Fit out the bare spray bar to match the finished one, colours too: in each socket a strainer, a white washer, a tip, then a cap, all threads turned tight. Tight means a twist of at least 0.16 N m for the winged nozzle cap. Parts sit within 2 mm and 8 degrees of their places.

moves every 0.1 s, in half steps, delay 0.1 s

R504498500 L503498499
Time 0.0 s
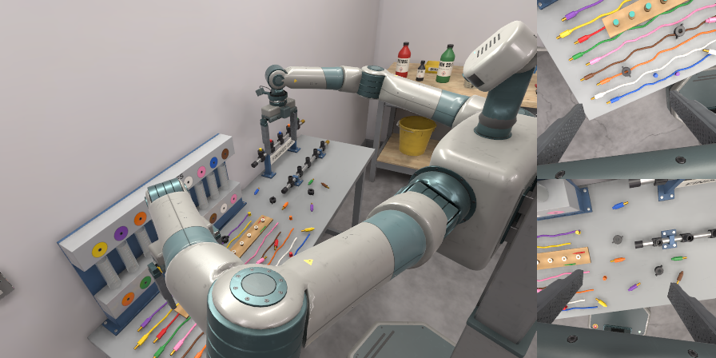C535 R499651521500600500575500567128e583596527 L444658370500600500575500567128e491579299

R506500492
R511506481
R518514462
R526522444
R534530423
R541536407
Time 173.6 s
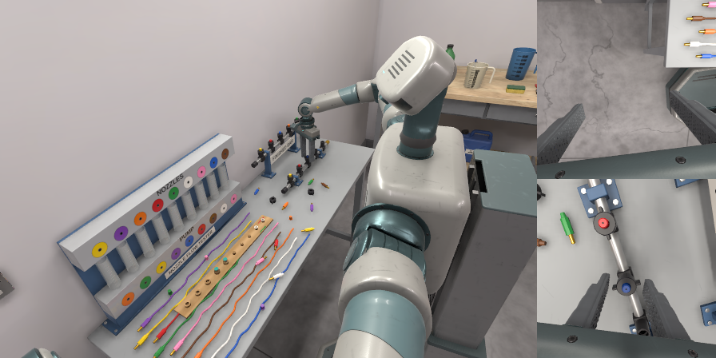C535 R530706585500600500431500572051e605613554 L428658288500600500540500592128e499580243

R501498498500350500500e497498503
R501498498500350500500
R501498498500350500500
R503498499500348500500
R502498501500348500500
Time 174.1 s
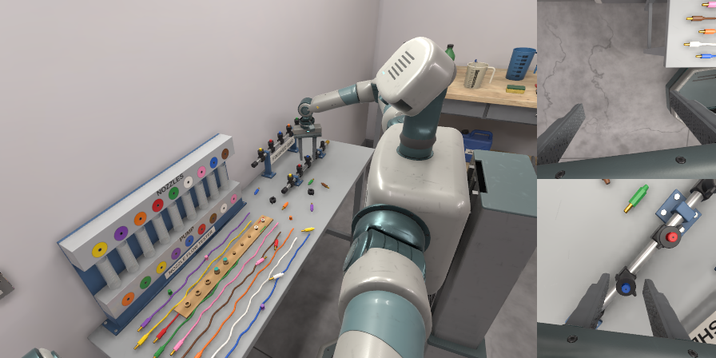C535 R530706584500600500402500479051e605613554 L428658288500600500540500592128e499580243

R502498501500348500500e497498501
R503498499500350500500
R501498498500350500500
R501498498500350500500
R503498499500348500500
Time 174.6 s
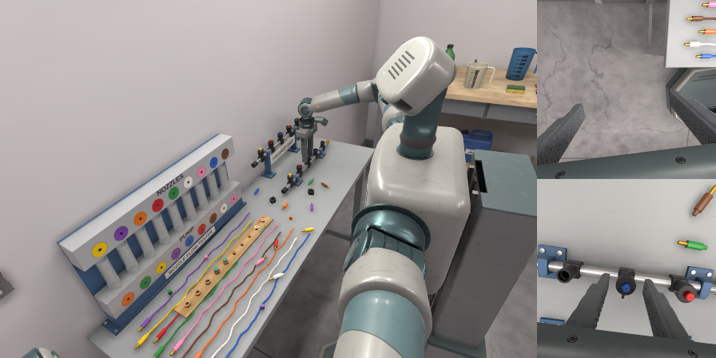C535 R530706585500600500457500410051e605613554 L428658288500600500540500592128e500580243

R503498499500348500500e497496503
R503500499500348500500
R501498498500350500500
R501498498500350500500
R501498498500350500500
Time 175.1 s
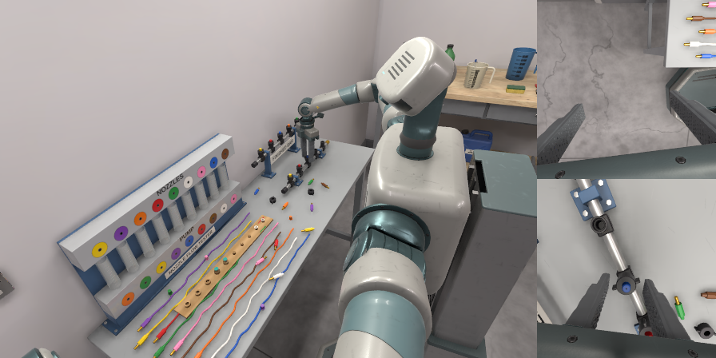C535 R530706584500600500563500422051e605613554 L428658288500600500540500592128e499580243

R502498501500348500500
R502498501500348500500e495498502
R503498499500348500500
R501498498500352500500
R501498498500362500500
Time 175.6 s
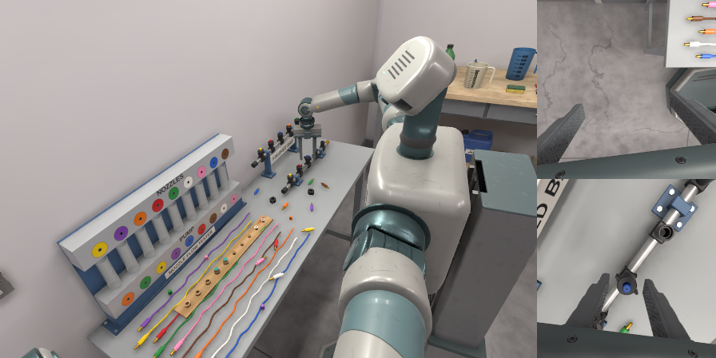C535 R530706585500600500600500503051e605613554 L428658288500600500540500592128e499580243

R503498499500380500500
R503498499500404500500
R502498501500430500500
R502498501500456500500
hold
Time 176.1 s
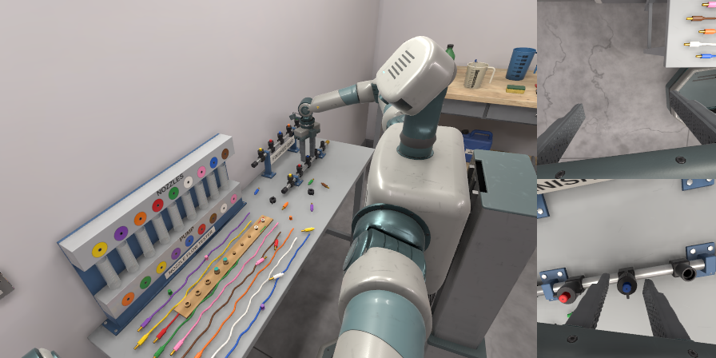C535 R530706585500600500572500569051e605614554 L428658288500600500540500592128e499580243

hold
R501498498500498500467
hold
hold
hold
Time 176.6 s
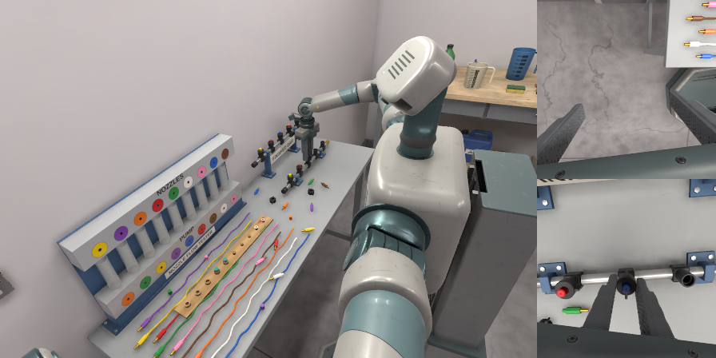C535 R530706585500600500570500572028e605614554 L428658288500600500540500592128e499580243

R501500498500504500500
R501500498500526500500
R501500498500554500500
R501500498500588500500e495496502
R501500498500614500500
R501500498500632500500
